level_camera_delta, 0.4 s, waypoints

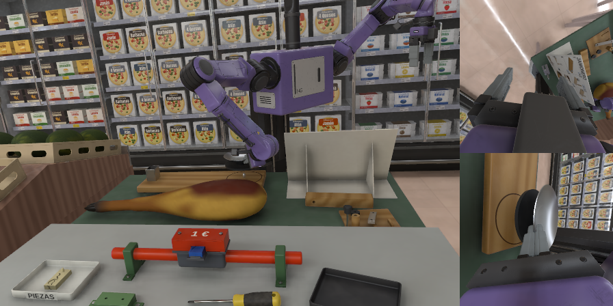R 30 454 1380, -29 47 83, -16 -88 44, 4. L 685 130 1362, 0 100 0, -79 0 -62, 94. Base. Camera 1383, -3 29 96, 100 9 0

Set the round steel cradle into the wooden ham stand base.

R502511501501500500496 L501500500 B500500500
